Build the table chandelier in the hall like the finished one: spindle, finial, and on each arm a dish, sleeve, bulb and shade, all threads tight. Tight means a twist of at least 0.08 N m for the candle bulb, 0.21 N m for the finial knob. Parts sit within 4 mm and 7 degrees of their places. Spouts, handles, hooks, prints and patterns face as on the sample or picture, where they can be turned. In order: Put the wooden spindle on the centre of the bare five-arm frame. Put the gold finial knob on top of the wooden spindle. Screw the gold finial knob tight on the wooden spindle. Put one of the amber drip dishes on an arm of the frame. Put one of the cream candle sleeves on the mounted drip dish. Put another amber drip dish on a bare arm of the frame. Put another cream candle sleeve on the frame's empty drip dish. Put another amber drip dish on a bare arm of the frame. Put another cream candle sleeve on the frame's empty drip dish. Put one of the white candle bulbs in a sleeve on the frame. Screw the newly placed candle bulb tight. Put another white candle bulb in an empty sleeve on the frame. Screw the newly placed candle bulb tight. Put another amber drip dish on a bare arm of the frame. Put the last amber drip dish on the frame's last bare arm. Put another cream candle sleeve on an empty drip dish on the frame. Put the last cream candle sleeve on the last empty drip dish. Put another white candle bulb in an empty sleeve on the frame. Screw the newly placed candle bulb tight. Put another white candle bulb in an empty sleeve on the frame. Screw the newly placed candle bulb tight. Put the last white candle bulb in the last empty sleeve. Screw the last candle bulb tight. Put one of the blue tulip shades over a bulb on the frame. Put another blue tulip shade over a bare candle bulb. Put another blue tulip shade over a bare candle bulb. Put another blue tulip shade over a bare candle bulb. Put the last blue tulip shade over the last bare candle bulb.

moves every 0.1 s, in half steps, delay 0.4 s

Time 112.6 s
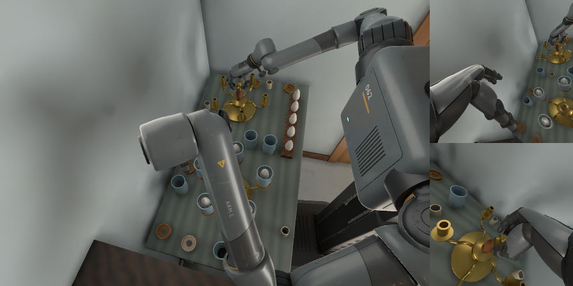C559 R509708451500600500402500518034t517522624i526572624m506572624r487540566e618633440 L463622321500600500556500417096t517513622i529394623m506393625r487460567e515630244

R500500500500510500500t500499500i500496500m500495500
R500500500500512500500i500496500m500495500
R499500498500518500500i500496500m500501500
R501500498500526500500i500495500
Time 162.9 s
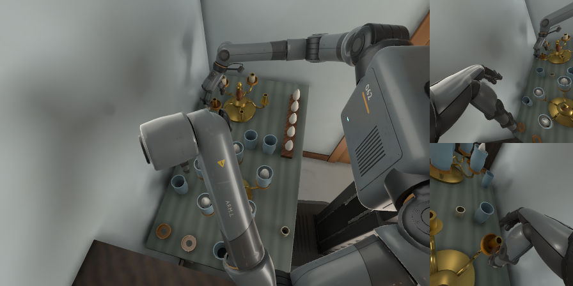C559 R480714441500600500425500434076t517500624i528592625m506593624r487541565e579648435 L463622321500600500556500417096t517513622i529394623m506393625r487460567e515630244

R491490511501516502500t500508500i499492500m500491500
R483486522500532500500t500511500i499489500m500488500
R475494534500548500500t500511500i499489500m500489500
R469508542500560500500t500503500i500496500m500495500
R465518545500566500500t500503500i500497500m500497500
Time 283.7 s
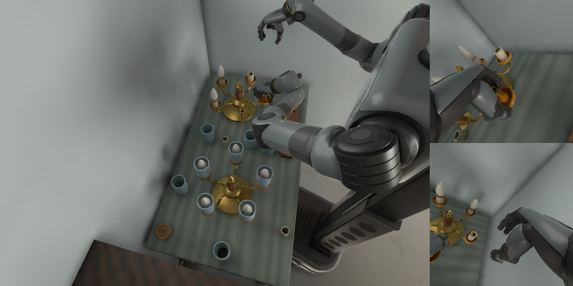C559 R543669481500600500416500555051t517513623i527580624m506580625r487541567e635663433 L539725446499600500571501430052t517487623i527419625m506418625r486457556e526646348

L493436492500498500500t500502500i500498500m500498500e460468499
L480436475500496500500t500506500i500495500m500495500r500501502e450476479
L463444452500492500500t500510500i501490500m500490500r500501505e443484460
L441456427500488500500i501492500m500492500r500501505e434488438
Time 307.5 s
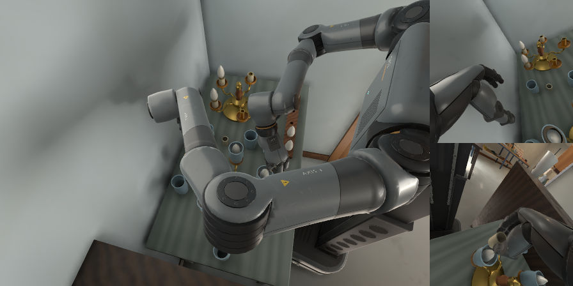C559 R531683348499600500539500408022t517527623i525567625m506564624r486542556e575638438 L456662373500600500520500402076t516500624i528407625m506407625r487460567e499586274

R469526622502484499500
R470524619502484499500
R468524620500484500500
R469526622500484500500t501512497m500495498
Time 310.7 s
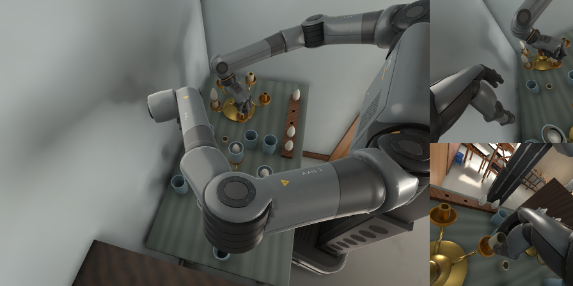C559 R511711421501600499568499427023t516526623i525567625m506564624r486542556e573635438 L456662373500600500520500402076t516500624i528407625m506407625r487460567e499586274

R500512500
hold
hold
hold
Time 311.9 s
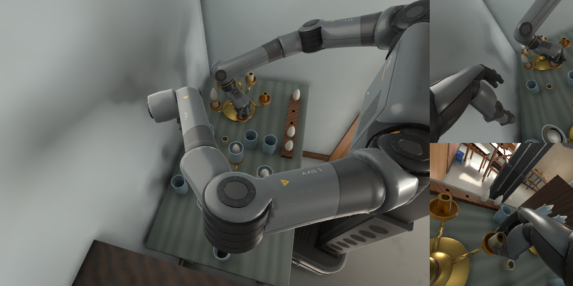C559 R511716421501600499568499427026t517525623i525568625m506565625r486542556e572635436 L456662373500600500520500402076t516500624i528407625m506407625r487460567e499586274

R462506463500562500500t500493500r500499505
R458520462501566502500r500499506
R460538462501566502500m500502500r500499505e513522496
R459550460501566502500e512526490
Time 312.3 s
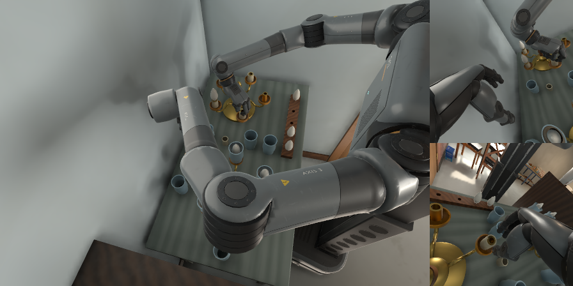C559 R507709417501600500548499413039t517519623i526575625m506573625r487541559e574635439 L456662373500600500520500402076t516500624i528407625m506407625r487460567e499586274

R459560460501566502500r500500502e512532484
R460564462501564504500
R468566470501552504500r500500501
R477560478501538502500
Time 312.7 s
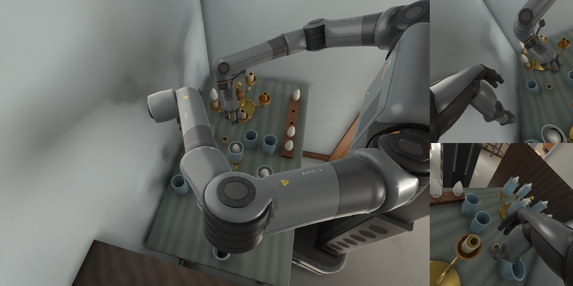C559 R498716408501600500500500400047t517515623i526579625m506578625r487540565e576639438 L456662373500600500520500402076t516500624i528407625m506407625r487460567e499586274

R488546487501522502500
R496528495501510502500
R498516499
R499508498
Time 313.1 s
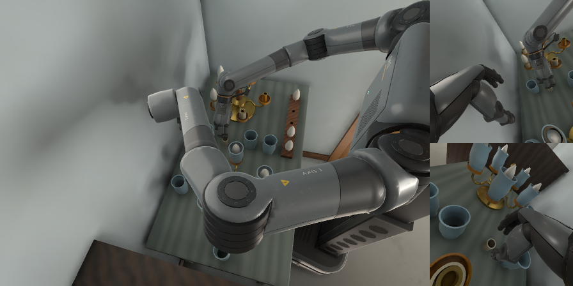C559 R490729401501600500461500408047t517515623i526579625m506578625r487540567e577646432 L456662373500600500520500402076t516500624i528407625m506407625r487460567e499586274

R499504498501500502500
hold
hold
hold
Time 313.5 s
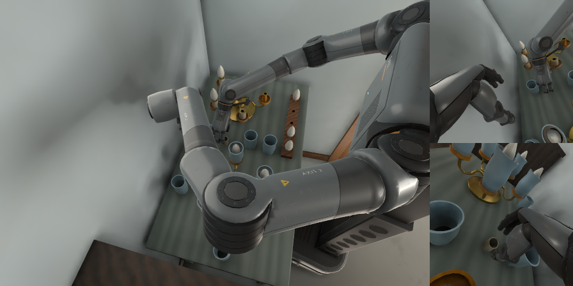C559 R490734400500600500457500410047t517515623i526579625m506578625r487540567e577648430 L456662373500600500520500402076t516500624i528407625m506407625r487460567e499586274

R503516503
R505534503
R504536501
R502528499
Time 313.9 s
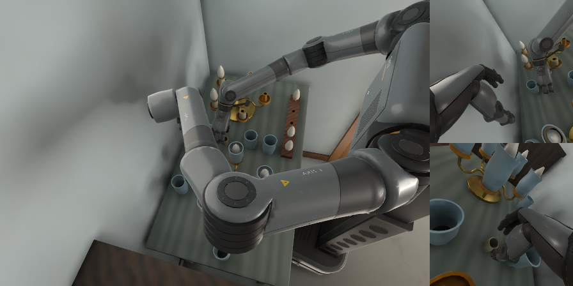C559 R490734400500600500457500410047t517515623i526579625m506578625r487540567e577648430 L456662373500600500520500402076t516500624i528407625m506407625r487460567e499586274

R500518500
R500510500
hold
hold
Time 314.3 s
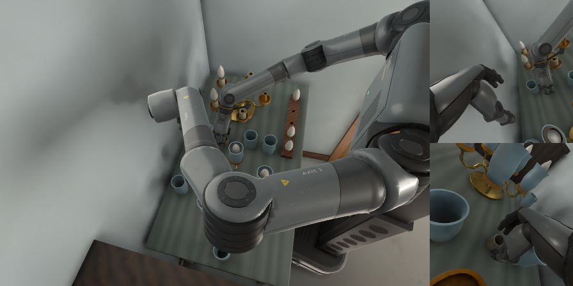C559 R490741401500600500457500410047t517515623i526579625m506578625r487540567e575650425 L456662373500600500520500402076t516500624i528407625m506407625r487460567e499586274

hold
Rt500506501i499494500m500494500
Rt500511501i499488500m500488500
Rt500512500i499487500m500488500
Rt500512499i499493499m500489499
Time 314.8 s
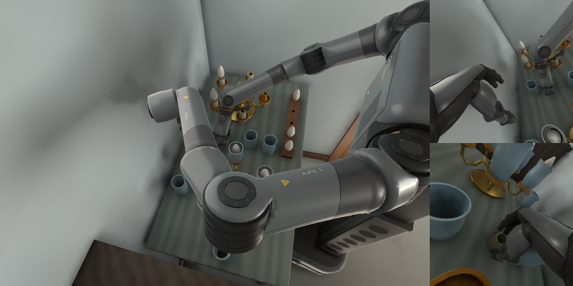C559 R490742401500600500457500410047t517515623i526579625m506578625r487540567e574650424 L456662373500600500520500402076t516500624i528407625m506407625r487460567e499586274

Rt500502499i500495499m500494499
Rt501504499m500499499
Rt501510497i499493498m500497498r500500498
Rt502516496i499493498m500495498r500500497
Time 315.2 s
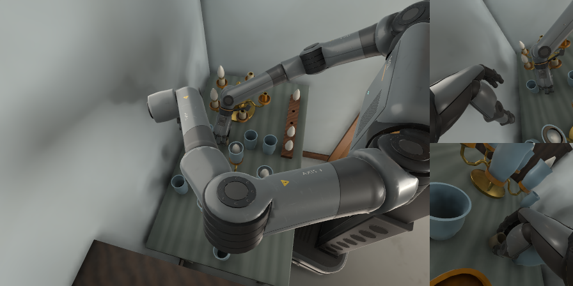C559 R490742401500600500457500410025t516525624i525567625m506566625r487540567e574650424 L456662373500600500520500402076t516500624i528407625m506407625r487460567e499586274

R500486500r500500497
R500462500i499492498m500494498r500500497
R508432506500496500500r500500497e526480553
R519404515500488500500r500500497e533466570
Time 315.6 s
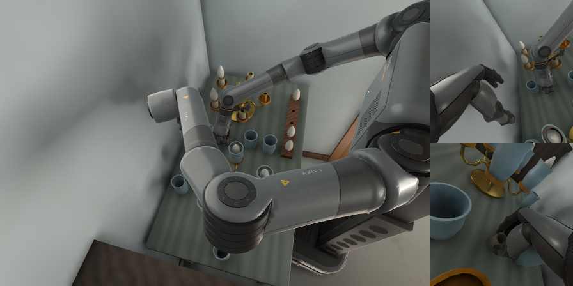C559 R490742401500600500457500410024t516526623i525566625m506566624r487540564e574650424 L456662373500600500520500402076t516500624i528407625m506407625r487460567e499586274

R531390527500478500500e535460571
R543390540499470498500t502516496i499491498m500493498r500500497e535456565
R551394548498464499500e534454559
R557406552498458499500r500501498
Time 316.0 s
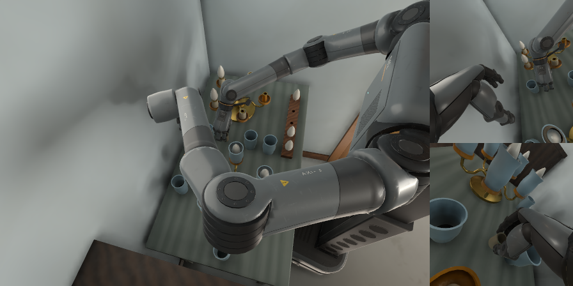C559 R493725403499600500463500407023t516526623i525566625m506566624r487540561e580646435 L456662373500600500520500402076t516500624i528407625m506407625r487460567e499586274

R568428561499452498500m500493497
R579456573499444498500
R590476580499436498500r500501499
R593486583499434498500
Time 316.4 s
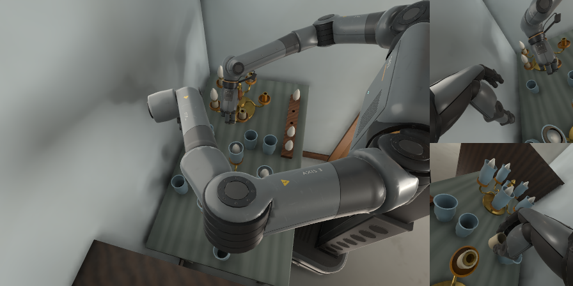C559 R504704414499600500490500400023t516526623i525566625m506565625r487541558e588636448 L456662373500600500520500402076t516500624i528407625m506407625r487460567e499586274

R593492583499434496500e530472523
R588494581499436496500e531470520
R574502568499446498500
R553518547499462498500
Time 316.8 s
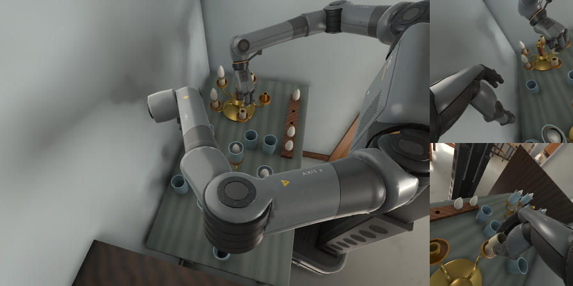C559 R521699429499600500531501405023t516526623i525566625m506565624r487542557e596630455 L456662373500600500520500402076t516500624i528407625m506407625r487460567e499586274

R531526527499478498500
R512524513501490498500
R504518505
R501512502
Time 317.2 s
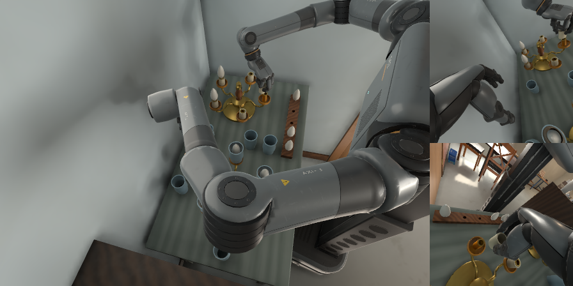C559 R537700443499600500565500424023t516526623i525566625m506565624r487542557e602626458 L456662373500600500520500402076t516500624i528407625m506407625r487460567e499586274

R502506499
hold
hold
hold
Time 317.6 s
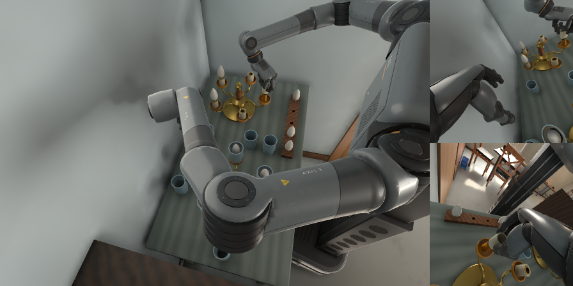C559 R539704445500600500568500427023t516526623i525566625m506565624r487542557e602628457 L456662373500600500520500402076t516500624i528407625m506407625r487460567e499586274

hold
R500504500
R500508500500498500500
R500516500
R500520500
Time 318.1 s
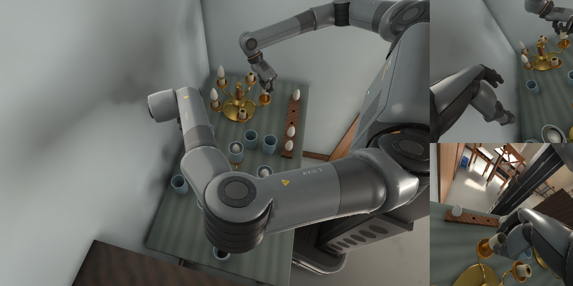C559 R539705445500600500568500427023t516526623i525566625m506565624r487542557e602628457 L456662373500600500520500402076t516500624i528407625m506407625r487460567e499586274

R502516499
R500510500
hold
hold
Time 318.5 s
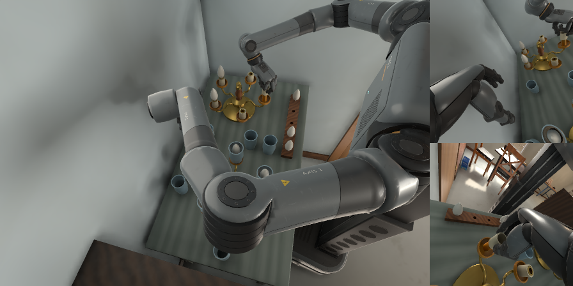C559 R539708445501600500569500427023t516526623i525566625m506565624r487542557e601629456 L456662373500600500520500402076t516500624i528407625m506407625r487460567e499586274

hold
R500518500
R500536500
R499538498
R500530500
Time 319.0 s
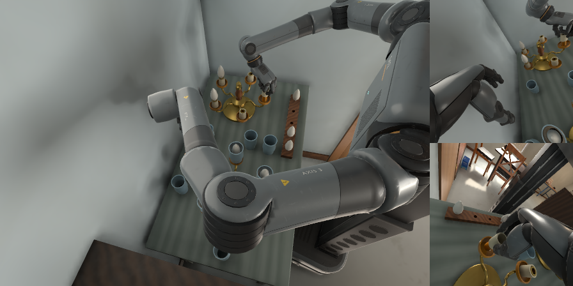C559 R539709445500600500569500427023t516526623i525566625m506565624r487542557e601630456 L456662373500600500520500402076t516500624i528407625m506407625r487460567e499586274

R502520499
R502512499
hold
hold
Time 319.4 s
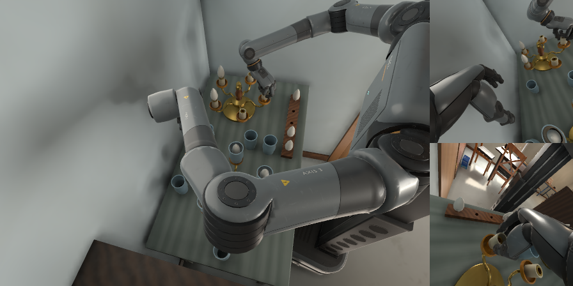C559 R539717445501600500569500427023t516526623i525566625m506565624r487542557e599634454 L456662373500600500520500402076t516500624i528407625m506407625r487460567e499586274

hold
R500498500t502512497i499493498m500495498r500501500
R500494500t501504499i500498499m500498499r500501500
R500488500t500499500i500501500m500501500r500499500
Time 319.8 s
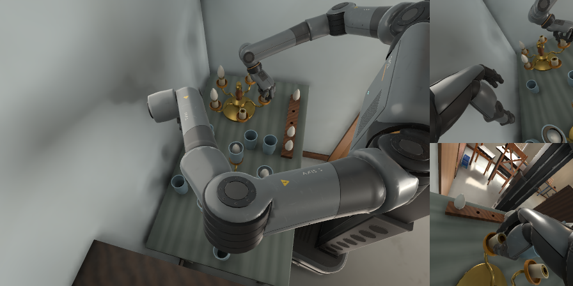C559 R539718445500600500569500427023t516526623i525566625m506565624r487542557e599634453 L456662373500600500520500402076t516500624i528407625m506407625r487460567e499586274

R499480498t500499500i500501500m500501500r500499500
R502462493t500499500i500502500m500502500
R507450481t500498500i500502500m500502500
R518460453t500495500i501507500m500506500r500500501e525478516
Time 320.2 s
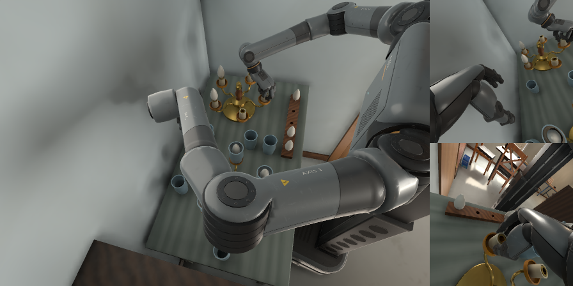C559 R539716445500600500569500427026t516524624i525567625m506566624r487542557e599634454 L456662373500600500520500402076t516500624i528407625m506407625r487460567e499586274

R528478423t500489500i501511500m500511500r500499505
R539500399t501490499i501511500m500511500r500499505
R543514383t501495500r500499506
R544522379r500499505
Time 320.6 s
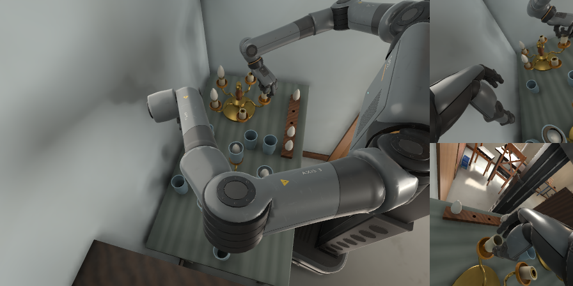C559 R541708440500600500569500427035t516519624i526570625m506569624r487542557e603630457 L456662373500600500520500402076t516500624i528407625m506407625r487460567e499586274

R542524379t500502500
R542524379r500500502
R543524383
R536526402
